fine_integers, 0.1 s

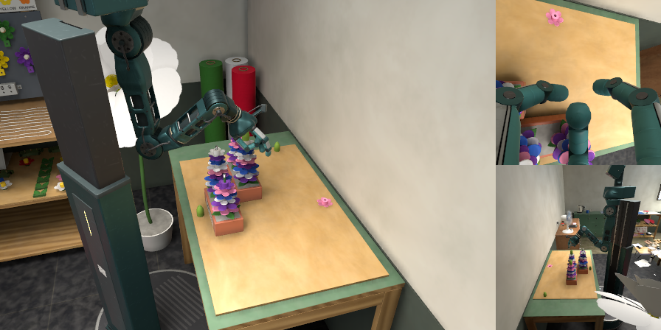R 331 -273 1017, 22 -52 -83, -86 -51 8, 32, tips 0 -22 145, 25 15 153, 19 -11 99. Base. Camera -547 -1026 1731, 61 57 -55, 67 -74 -1
33107,-27281,101732,23606,-13085,6620,3189,0,-2233,14460,2514,1452,15301,1850,-1068,9911,0,0,0

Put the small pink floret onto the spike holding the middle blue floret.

33031,-27276,101764,23605,-13088,6631,3154,0,-2269,14401,2462,1443,15343,1860,-1031,9914,4408,0,2
